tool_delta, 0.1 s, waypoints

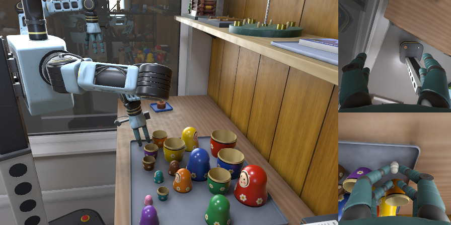R -95 550 920, 24 97 5, -20 0 98, 15, tips 19 -16 131, 19 15 131, -19 12 130, -19 -12 130. L -390 252 1353, 0 100 0, 58 0 -81, 112, tips 19 66 131, 19 -66 131, -19 -66 131, -19 66 131. Base. Camera 588, 1 41 91, 100 -2 0

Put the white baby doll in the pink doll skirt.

R478498454500500501486t500503500i500496499m500500500r500500500 L499500500500500500500 B500500500
